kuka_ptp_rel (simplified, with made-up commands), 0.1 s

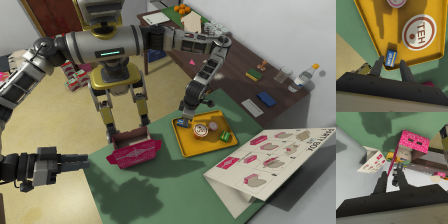R joints 66 49 -48 83 122 -79 89, 506 -160 1045, 3 87 -50, -86 -24 -46, 27. L joints 91 64 -95 116 89 -87 107, 389 265 905, 0 0 -100, 82 -58 0, 43. Torso joints 376. Base. Camera 735 -4 1570, -51 25 -82, 34 94 7

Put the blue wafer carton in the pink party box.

L: PTP_REL {A1 -1.38, A2 -0.12, A3 -0.61, A4 -0.25, A5 -1.34, A6 1.40, A7 0.03}
